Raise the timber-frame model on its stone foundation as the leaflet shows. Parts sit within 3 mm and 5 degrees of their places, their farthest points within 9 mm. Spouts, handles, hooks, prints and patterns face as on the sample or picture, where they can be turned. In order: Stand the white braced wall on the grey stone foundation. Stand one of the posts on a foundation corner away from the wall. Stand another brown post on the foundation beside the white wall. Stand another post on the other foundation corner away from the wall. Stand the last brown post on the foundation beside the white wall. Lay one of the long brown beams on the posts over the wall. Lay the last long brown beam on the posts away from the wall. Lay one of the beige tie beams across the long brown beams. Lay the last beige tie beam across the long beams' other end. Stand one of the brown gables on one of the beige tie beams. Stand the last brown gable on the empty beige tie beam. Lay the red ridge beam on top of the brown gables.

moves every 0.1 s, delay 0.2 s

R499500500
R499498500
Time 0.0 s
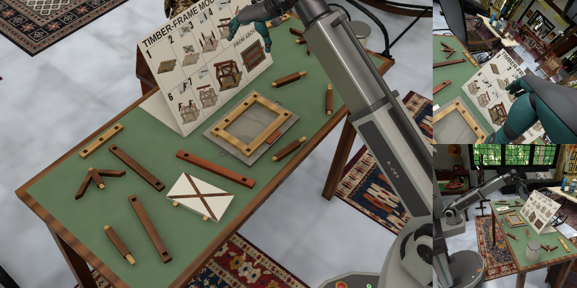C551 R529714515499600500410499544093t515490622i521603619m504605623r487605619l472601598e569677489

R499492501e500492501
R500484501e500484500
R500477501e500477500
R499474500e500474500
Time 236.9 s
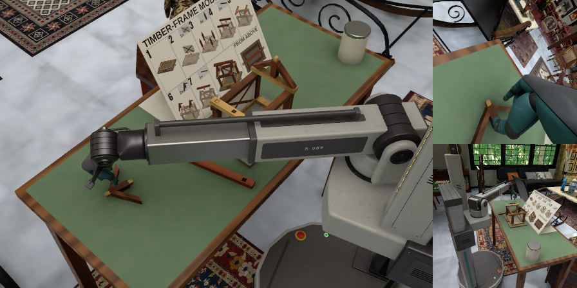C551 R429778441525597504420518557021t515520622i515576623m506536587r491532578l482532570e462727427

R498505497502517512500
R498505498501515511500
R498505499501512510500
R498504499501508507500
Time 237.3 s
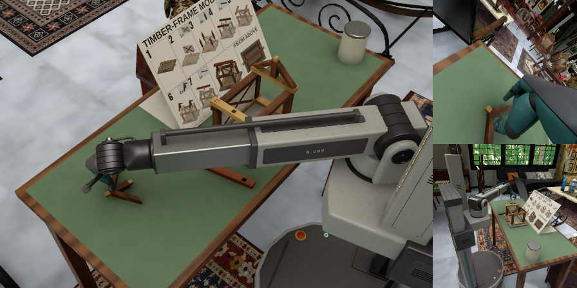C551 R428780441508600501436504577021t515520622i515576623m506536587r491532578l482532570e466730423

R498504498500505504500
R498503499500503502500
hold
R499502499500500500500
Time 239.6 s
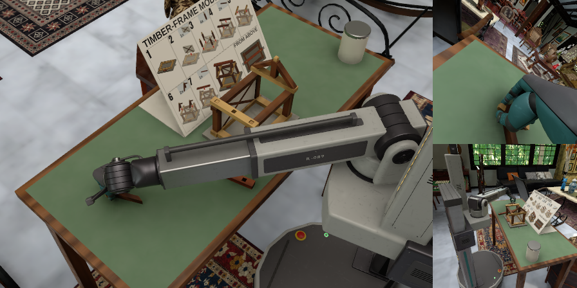C551 R428792440500600500442500582001t515534622i516564622m506536587r491532578l482532570e468743421

Rt500505500i501495499
Rt500505500i500501500
Rt501503498i500499500
Rt501507496i501495499m500499497r500499497l501500498
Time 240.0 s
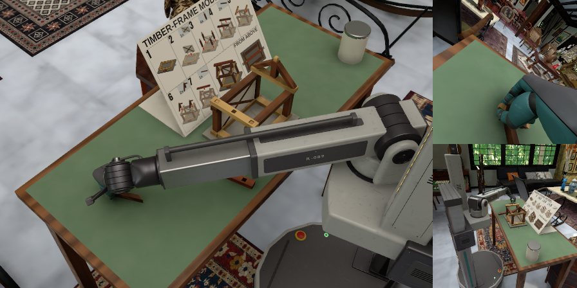C551 R428792440500600500442500582000t515537623i516562622m506536587r491532578l482532570e468742421

Rt501510495i501488497m500498496r500499496l502499496
Rm500498496
Rm500498496r500499496l502499496
Ri501491498m500498496r500499496l501499496
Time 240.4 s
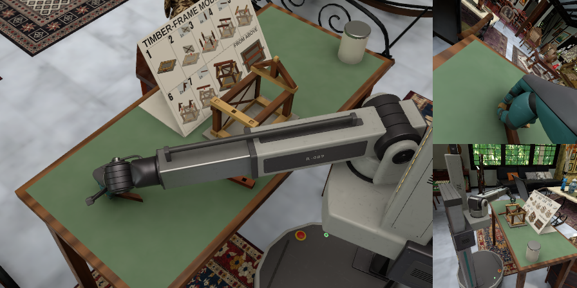C551 R428792440500600500442500582000t515538621i516561622m506535584r492531575l483531567e468743421

Rm500498496r500499496l501499496
Rt501511496i502490497m501499496r500499496l501499496
Rt501512496i502489497m501499496r500499496l501500496
Rm501499496r500499496
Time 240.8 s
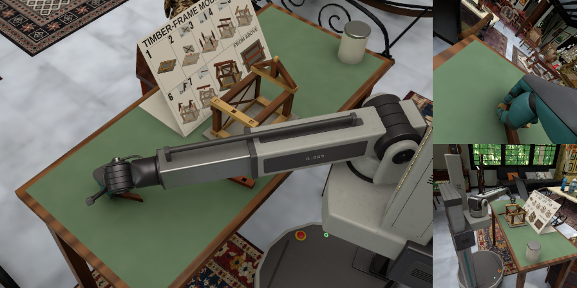C551 R428792440500600500442500582000t515538621i516560622m506533580r492530572l484530562e468743421

R498501500t501510497i501491498m500499496r500499496
R499497500501500498500t501508497i501493498m500499496r500499496l500501498
R499492500503500495500t500506498i500495499m500499496l500501499
R500486500506500492500t500504499i500496499m500500498r500501498l500501501
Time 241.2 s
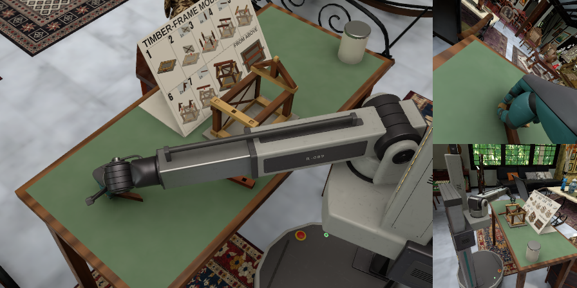C551 R428792440501600501442500582000t515539622i516561622m507533575r492528568l484530559e468742421

R501483501508500489500t500503499i500496499m500501501r500501500l500500504
R503480503509500487500i500497499m500501504r500501502l500500505
R505480504509500487500m500501505r499501503l500500505
R508481506509500487500t500503499m500501505r499501503l500501505
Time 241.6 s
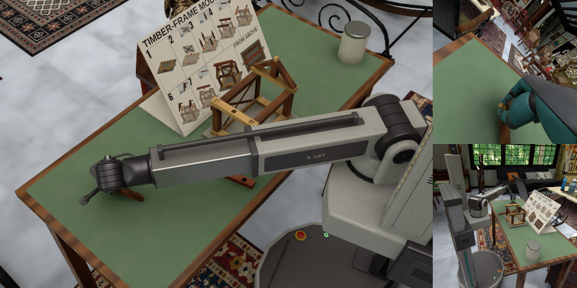C551 R430783441517598512442500582000t515538622i516561622m507533576r492529569l483531561e462736417

R510483507509500487500m500501504r499501503l500501504
R511484508509500487500i500498500m500501504l500501504
R511485508508500488500r500500501
R509485507506500491500i500499500r500500501
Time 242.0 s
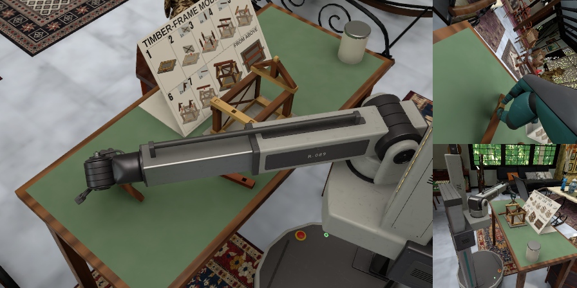C551 R435776445532592523442500582000t515538622i516561622m507534580r491530573l482531564e459731415

R505486504504500494500m499501502l501500502
R502489502t500502500
R500494500
R499498500501500499500m500500501
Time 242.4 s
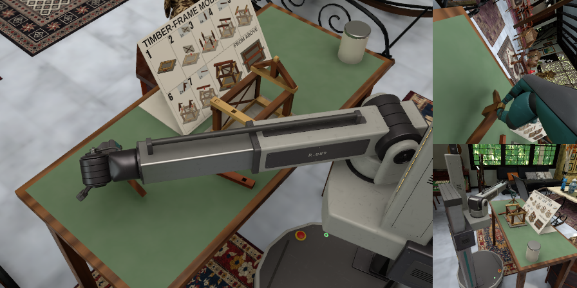C551 R438768447540587528442500582000t515537622i516562622m506535582r491530575l483531566e458727414

Rt501503499
Rl500500502
Rm500500501
hold
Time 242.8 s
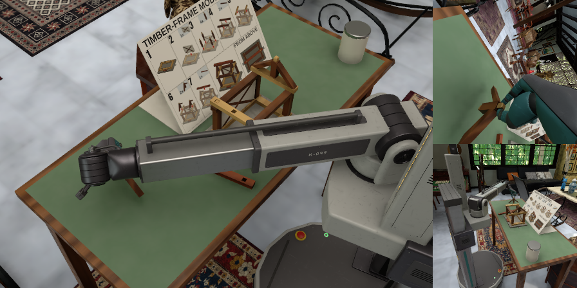C551 R439768447541587529442500582000t515538623i516562622m506535583r491530575l482531567e458726414

hold
R502498508499500500500t500506498i501494499l501501500
R506493518497499500500t501511496i502489498m500499496r500499496l501500498
R510487528496498500500t501513495i502488497l502500496
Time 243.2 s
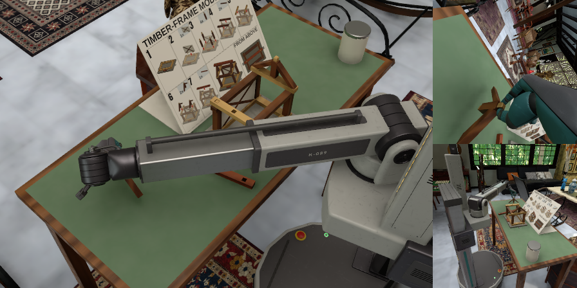C551 R439767448541587528442501582000t515538622i516562622m506535583r491531575l482531567e458725415

R513482536496497500500t501514495i502488497m500498496r500499496
R516479543495497500500m501499496r500499496l501500496
R518477547495497501500m501499496r500499496l501500496
R518477547495497501500m500499496r500499496
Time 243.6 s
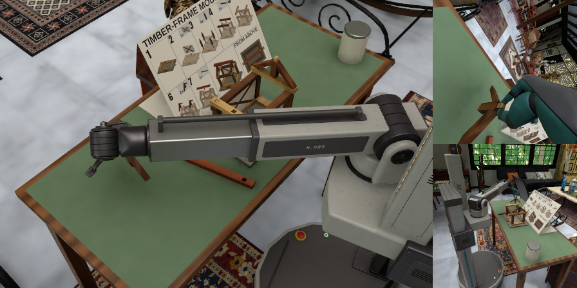C551 R445760462540589524439506579000t515538622i517559622m506534579r492529571l483531563e465717430

R517477545496497501500m500499496r500499496l501500497
R514481539498497502500m500499496r500500496l500500497
R512485531499497502500t502515494m500499496r500500496
R507490521499498501500
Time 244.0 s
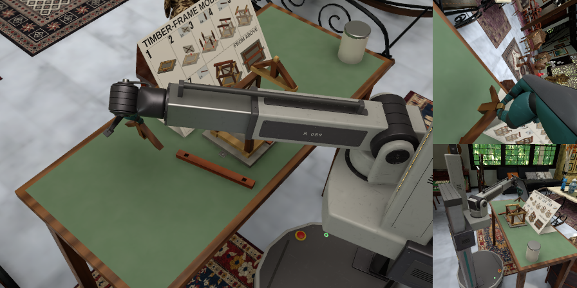C551 R452750481536591520436509576000t515538623i517559622m507533574r492528567l483531558e475707448

R503495512m500500497r500500497
R500499505
hold
hold
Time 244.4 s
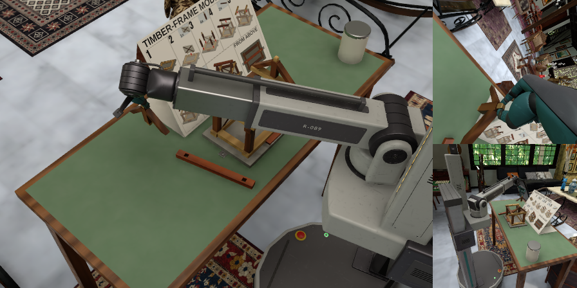C551 R455747487535592520434509575000t515538622i517559622m507532571r492528564l483531556e479704454

hold
B497501500
B488503500
B476506500
